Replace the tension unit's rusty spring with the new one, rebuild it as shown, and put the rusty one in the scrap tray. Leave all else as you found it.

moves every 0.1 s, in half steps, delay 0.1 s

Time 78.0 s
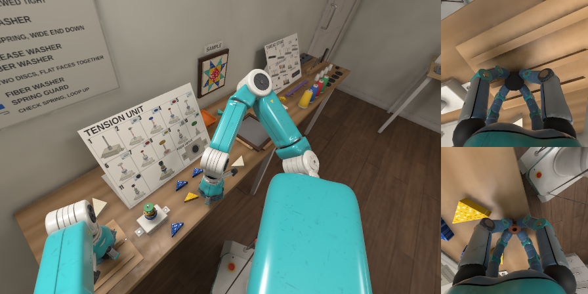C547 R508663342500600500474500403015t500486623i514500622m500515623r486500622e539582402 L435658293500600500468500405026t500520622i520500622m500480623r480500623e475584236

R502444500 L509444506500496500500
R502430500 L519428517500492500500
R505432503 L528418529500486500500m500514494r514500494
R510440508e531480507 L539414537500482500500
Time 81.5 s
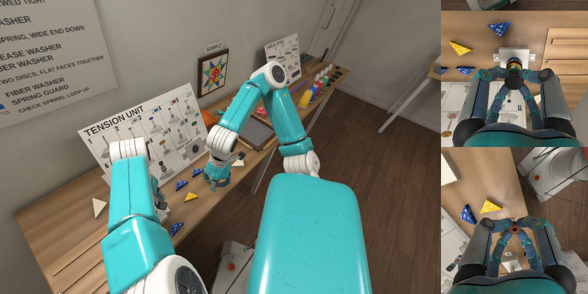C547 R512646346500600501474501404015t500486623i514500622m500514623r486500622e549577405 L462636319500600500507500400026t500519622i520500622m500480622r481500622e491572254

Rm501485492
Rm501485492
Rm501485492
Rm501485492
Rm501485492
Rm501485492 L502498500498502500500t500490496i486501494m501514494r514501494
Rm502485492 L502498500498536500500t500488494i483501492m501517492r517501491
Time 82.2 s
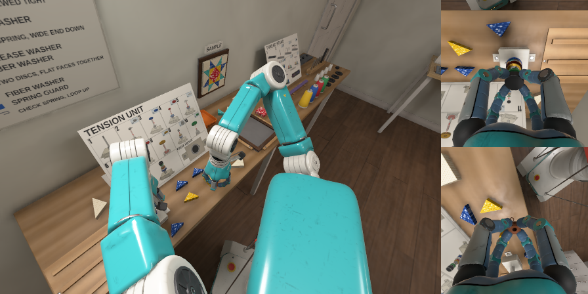C547 R512646346500600501474501404015t500486623i514500622m500514623r486500622e549577405 L462636319500600500506500400026t500519622i520500622m500480622r481500622e491572254

Rm502485492 L502498498500582500500m501517492r518501491
Rm502485492 L504498499500608498500t500487494i483501492m501517492r518501491
Rm502485492 L504498499500612498500m501517491
Rm502485492 L504498499500612498500i483501492m501517492r518501491
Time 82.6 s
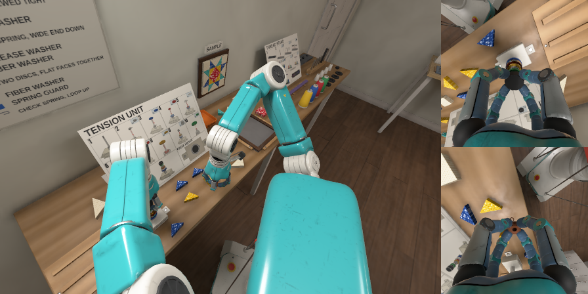C547 R512646346500600501474501404015t500486623i514500622m500514623r486500622e549577405 L462636319500600500441500419025t500519622i520500622m500480622r481500622e486576252

Rm502485492 L504498499500612500500
Rm502485492 L502498498500614500500
Rm502485492 L502498498500610500500
Rm502485492 L502498498500576500500
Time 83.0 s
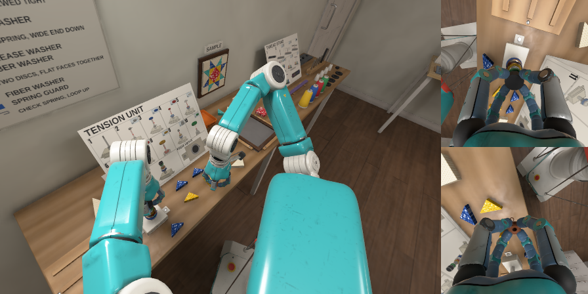C547 R512646346500600501474501404015t500486623i514500622m500514623r486500622e549577405 L462636319500600500401500489025t500519622i520500622m500480622r481500622e481580250

Rm502485492 L502498498500532500500
Rm502485492
Rm502485492
Rm502485492r510499495 Lt500489495i485501493m501515493r515501493
R504496511m502485492 L503498486t500495498i494500497m500506497r507500497
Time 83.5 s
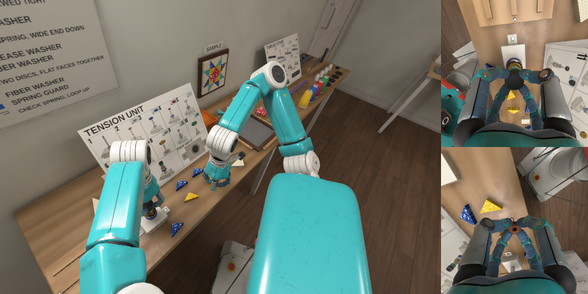C547 R512646346500600501474501404015t500486623i514500622m500514623r486500622e549577405 L462636319499600500400499504025t500519622i520500622m500480622r481500622e480581249

R506496528500498500500m502485492 L504498474t500501500i501500500m500499500r499500500e501490476
R509494551500496500500m502485492 L522498476t500502500i503500500m500498500r499500500e507484479
R513492572502494500500i487499493m502485492 L541496491t500502500m500498500r502500499
R514492591502494500500i487499493m502485492r510499495 L534500524t500499499
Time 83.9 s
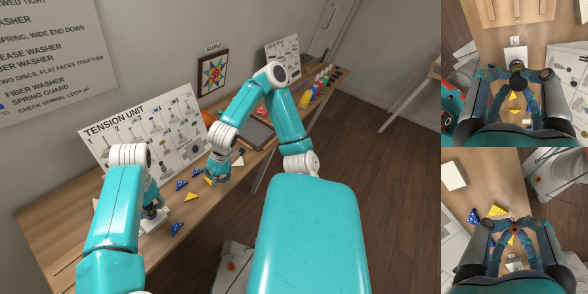C547 R513645354500600500476500403015t500486623i514500622m500514623r486500622e556580413 L464636317499600501400499503033t500526624i520500622m500480622r471500625e481579246

R515494600500492500500m502485492r510499495 L511500554498500498500r506500498
R516494604500492500500m502485492r510499495e573536551 L480500551t500487496
R516492604500492500500m502485492r510499495e574534543 L454500523t500491497i500500501m500499501r500500501
R512490601502494500500m502485492r510499495e568536536 L442500485t500496498i485500497m500505499r505500499
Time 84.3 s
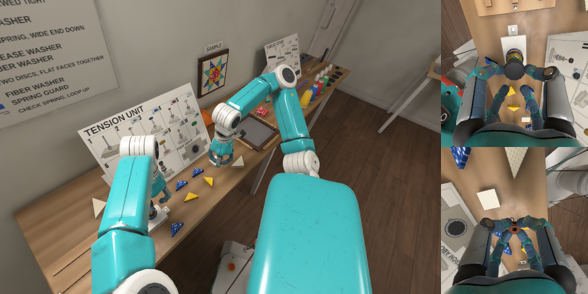C547 R516644375500600500481500402015t500486623i514500622m500514623r486500622e572588424 L464636324500600499400500503032t500524623i536500625m500478622r478500622e481582255

R509496605502494498500m502485492r510499495e563536530 L460502460t500496498i476500493m500510496r511500496
R512492601502492500500m502485492r510499495 L496498444t500501501i493500498m500502499r498500500
R511490597502492500500m502485492r510499495 L524500440m500509498
R510492601500492500500i487499494m502485492r510499495 L545502473m500510498r497500501
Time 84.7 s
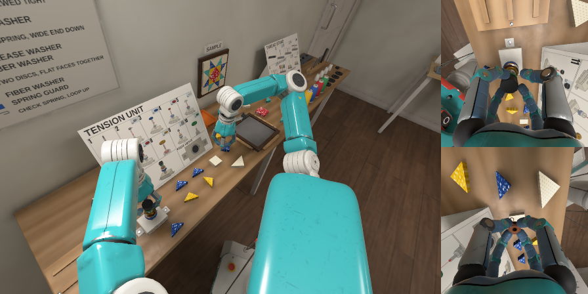C547 R519643400500600500487500401015t500486623i514500622m500514623r486500622e585596430 L460635315500600501400500503036t500522622i520500622m500473623r467500625e480581245

R512492601500492500500i487499494m502485492r510499495 L561502512r509500498
R504492601502492500500i487499493m502485491r510499495 L538500539i502500501m500501500r515500497
R491496603502492498500i487499493m502485491r510499495 L507498561m500499500r511500497
R480500600500492498500i486499493m502485492r510499495 L480500555t500489497r503500499
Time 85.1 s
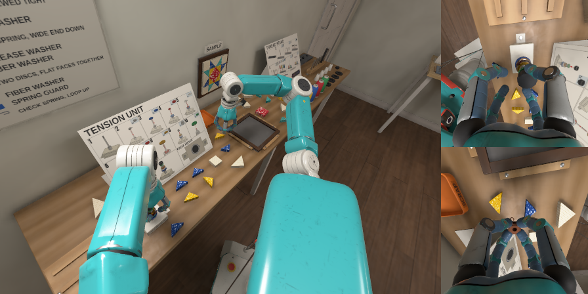C547 R519642419500600500493500400015t500486623i514500623m500514623r486500622e590600432 L466636319499600500400499502043t500534625i524500623m500477623r475500623e482580251

R469502593502492500500i487499493m502485492r510499495e474492498 L452500522t500488497
R448506585502490500500i487499493m502485492r510499495 L442500485t500495499i490500498r498500501
R437510582502490500500i487499493m502485492r510499495 L460502458t500500501i484500497
R437510572500492500500i487499493m502485492r510499495 L497498442t500502501i488500497
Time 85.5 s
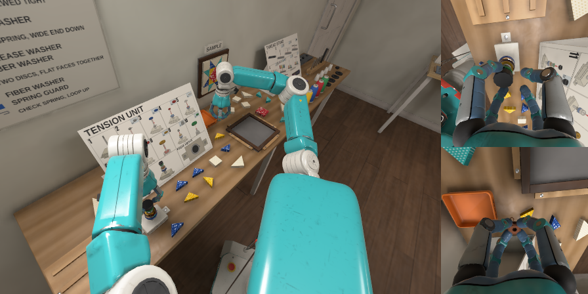C547 R509644441500600500500500400015t500486623i514500622m500514622r486500622e580599431 L458636321501600500400501504043t500522623i526500624m500466625r476500623e479583252

R437506560502492502500i487499493m502485492r510499495 L525498442i497500499m500512498
R448508548502494502500i487499493m502485492r510499495 L549498480i501500500m500512498e514474472
R470502534502496500500i487499493m502485492r510499495 L566498515i503500501m500505499r511500498
R486496515i487499493m502485492r510499495 L540498540m500501500r517500497
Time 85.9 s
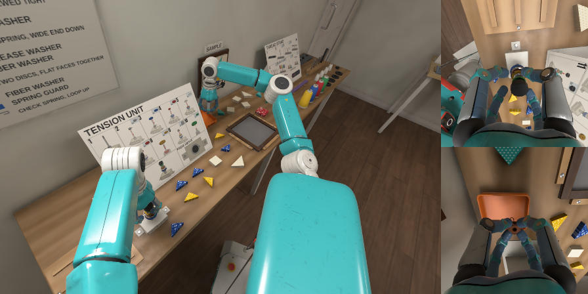C547 R499646451500600500504500400015t500486623i514500622m500514622r486500622e567600429 L465636315500600500400500503034t500524623i522500623m500477623r466500625e481579245

R493498505i487499493m502485492r510499495 L507500561m500499500r511500497
R501502504500500502500i487499493m502485492r510499495 L480500555t500489497r503500499
Ri487499493m502485492r510499495 L454500521t500488497r499500500
R499496496i487499493m502485492r510499495 L440500483t500496499i491500498m500499500r497500501
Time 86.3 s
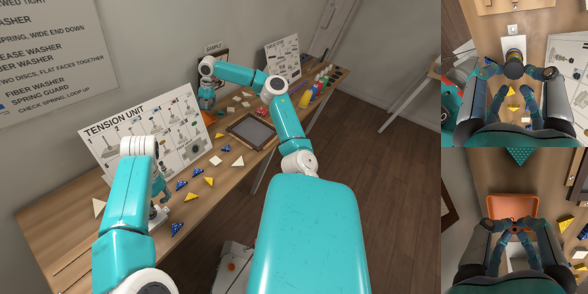C547 R498645453500600501505501400015t500486623i514500622m500514622r486500622e566600429 L464636324500600499400500503035t500525623i536500626m500477623r479500622e481583255

Ri487499493m502485492r510499495 L458502458t500501500i484500496
Ri486499493m502485492r510499495 L498496444i488500497
Ri486499493m502485492r510499495 L527498443i497500499m500512498
Ri486499493m502485492r510499495 L549498480i501500500m500513497
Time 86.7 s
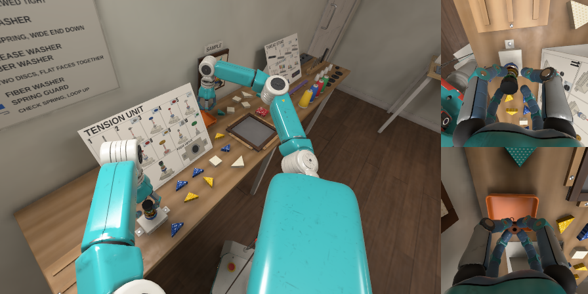C547 R498645453500600501505501400015t500486623i514500622m500514622r486500622e566600429 L459636316500600501400500503040t500524623i522500622m500470624r471500624e479581245

Ri486499493m502485492r510499495 L564500514i503500501m500505499r511500498
Ri486499493m502485492r510499495 L538500539m500501500r516500497
Ri486499493m502485492r510499495 L505500561r512500497
Ri486499493m502485492r510499495 L480500555t500489498m500498500r503500499
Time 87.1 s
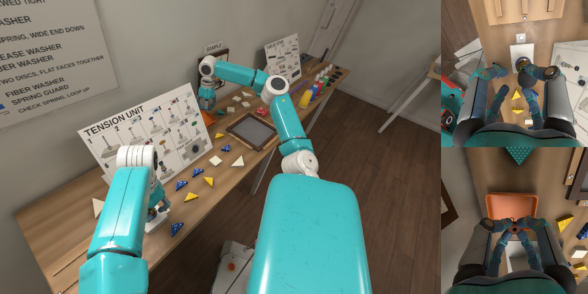C547 R498645452500600501505501400015t500486623i514500622m500514622r486500622e566600429 L466636319499600500400499502044t500534625i524500623m500477623r476500623e481581251

Ri486499493m502485492r510499495 L454500523t500488498m500499500r499500500
Ri486499493m502485492r510499495 L442500485t500494499i490500498
Ri486499493m502485492r510499495 L460502458t500499500i484500497e488496462
Ri486499493m502485492r510499495 L499496442t500502501i488500497
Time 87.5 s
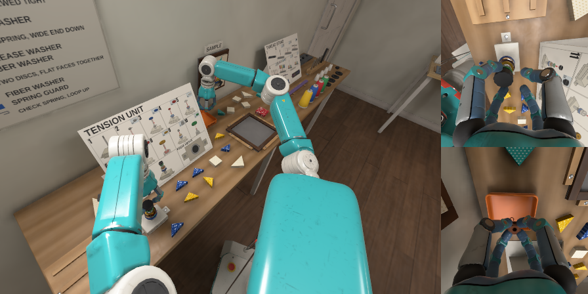C547 R498646453500600500505500400015t500486623i514500622m500514622r486500622e566600429 L459637322501600500400501503039t500522623i528500624m500469624r477500623e479583252

Ri486499493m502485492r510499495 L527498443t500503500i496500499m500512498
Ri486499493m502486492r510499495 L549498480t500502500i501500500m500512497
Ri486499493m502486492r510499495 L564498514m500505499r511500498
Ri486499493m502486492r510499495 L538498539m500501500r516500497
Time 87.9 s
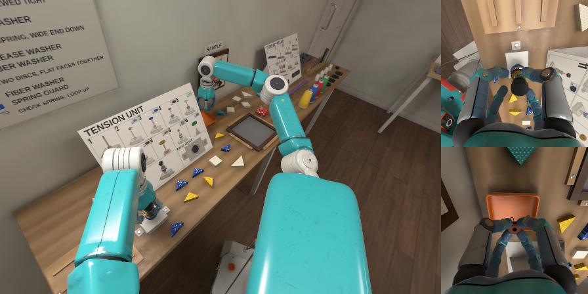C547 R498646453500600500505500400015t500486623i514500622m500514622r486500622e566600429 L465636315500600500400500503034t500525623i522500623m500477623r466500625e481579245

Rt501510495i486499493m502485493r510499496 L505500561r511500497
Ri486499493m502485493r510499496 L480500555t500489497r503500499
Ri486499493m502486493r510499496 L454500521t500488497m500499500r499500500
Ri486499493m502485492r510499495 L442500485t500495499i491500498r497500501
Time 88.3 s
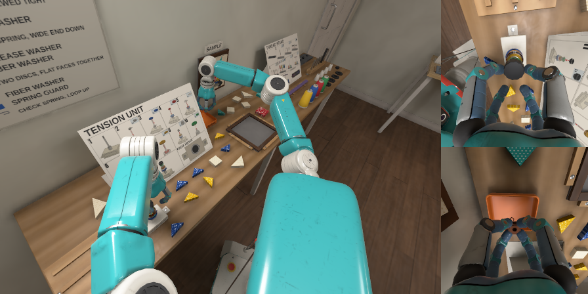C547 R498645453499600501505501400015t500486623i514500622m500514623r486500622e566600429 L464636324500600499400500503035t500525623i536500625m500477623r479500622e481583255

Ri486499493m502485492r510499495 L458502458t500500501i484500497
R502496500i486499493m502485492r510499495 L497496442t500502501i488500497
Ri486499493m502485492r510499495 L526498438i496500499m500511497
Ri486499493m502485492r510499495 L549496480t500501500i501500500m500513497
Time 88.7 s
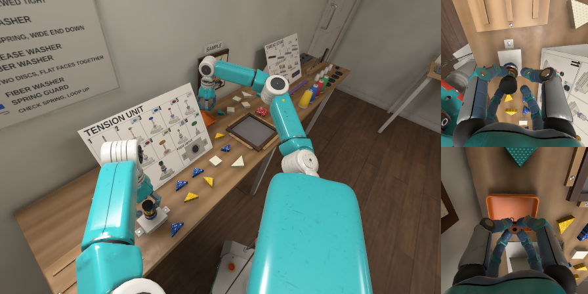C547 R498645453500600501505501400015t500486623i514500622m500514623r486500622e566600429 L459636316500600501400500503040t500523623i522500622m500470624r471500624e479581245

Ri486499493m502485492r510499495 L566498515i503500501m500505499r510500498e518480510
Ri486499493m502485492r510499495 L544496541m500501501r517500497
Ri486499493m503485492r510499495 L507496559r512500497
Ri486499493m503485492r510499495 L482498551t500490497m500499500r503500499
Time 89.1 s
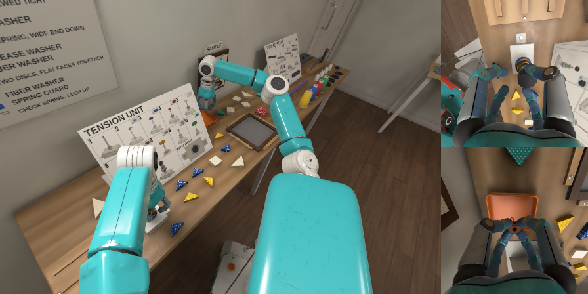C547 R498645452500600501505501400015t500486623i514500622m500514623r486500622e566600429 L466637319499600499400499502044t500534625i524500623m500477623r476500623e482580251

Ri486499493m503485492r510499495 L466498515t500488497m500499500r499500500
Ri486499493m503485492r510499495 L469498483i492500498
Ri486499493m503485492r510499495 L487500477t500499500i489500497
Ri486499493m503485492r510499495 L508498483t500502501i491500498
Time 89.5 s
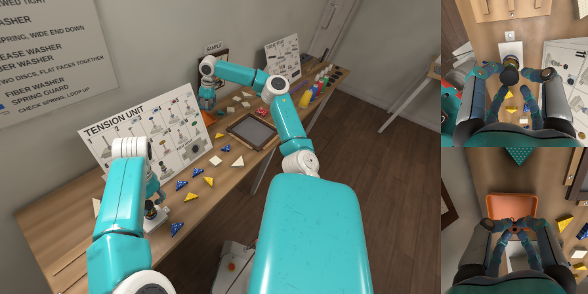C547 R497646453500600501505501400015t500486623i514500622m500514623r486500622e566600429 L462637321500600500400500503033t500522622i526500623m500475623r477500623e480582251

Ri486499493m503485492r510499495 L508494490
Ri486499493m503485492r510499495 Li499500500
Ri486499493m503485492r510499495 Li502500501
Ri486499493m503485492r510499495 Lt500497500i499500501m500503500r502500501
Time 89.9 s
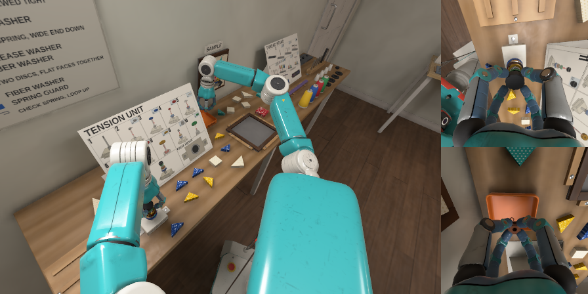C547 R498646453500600501505501400015t500486623i514500622m500514623r486500622e566600429 L462637319500600500400500503035t500524623i522500623m500475623r476500623e480581249

Ri486499493m503485492r510499495 Lt500494500i496500501m500505500r504500501
Ri486499493m503485492r510499495 Li495500500m500505500r505500500
Ri486499493m503485492r510499495 Lt500498499i497500499m500503499r504500499
Ri486499493m503485492r510499495 Lt500490495i485500493m500514494r515500493
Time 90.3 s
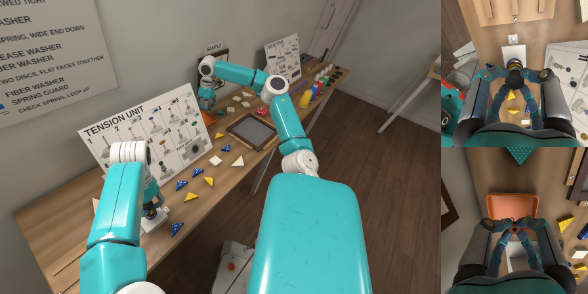C547 R498646453500600501505501400015t500486623i514500622m500514623r486500622e566600429 L462637319500600500400500503029t500521624i521500624m500479624r478500624e480581249

Ri486499493m503485492r510499495 Lt500483490i476500486m500523487r524500486
Ri486499493m503485492r510499495 L502498500500502500500
Ri486499493m503485492r510499495 L502496500500520500500t500483491i476500486m500523487r524500486
Ri486499493m503485492r510499495 L502496500500542500500t500482490i474500484m500525485r526500485
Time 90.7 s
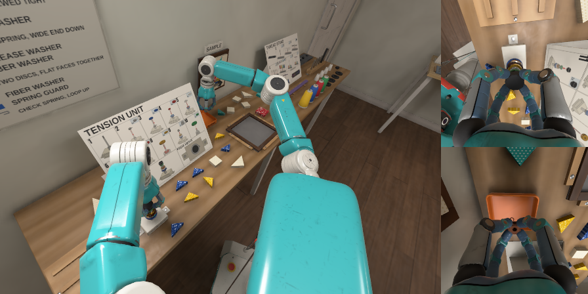C547 R498646453500600501505501400015t500486623i514500622m500514623r486500622e566600429 L462637319500600500400500505025t500519622i519500623m500481622r480500623e480581249

Ri486499493m503485492r510499495 L502496500500554500500t500481489i472500483m500526484r527500483
Ri486499493m503485492r510499495 L502496500500494500500r528500483
Ri486499493m503485492r510499495 Li473500483
Ri486499493m503485492r510499495
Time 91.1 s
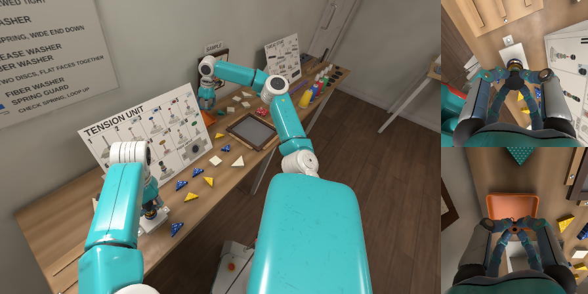C547 R498646453500600501505501400015t500486623i514500622m500514623r486500622e566600429 L462637319500600499401500515025t500519622i519500623m500480622r480500623e479582249

Ri486499493m503485492r510499495
Ri486499493m503485492r510499495
Rt501510495i486499493m503485492r510499495 Lt500484492i477500487m500522488r523500487
Rt501510495i486499493m503485492r510499495 Lt500494497i491500496m500509496r510500496
Rt501510495i486499493m503485492r510499495 Lt500501500i501500500m500499500r499500500
Rt501510495i486499493m503485492r510499495 Lt500502500i502500500m500498500r498500500
Rt501510495i486499493m503485492r510499495 Lt500503500i503500500m500497500r497500500
Rt501510495i486499493m503485492r510499495 Lt500503500i503500500m500497500r497500500
Rt501510495i486499493m503485492r510499495
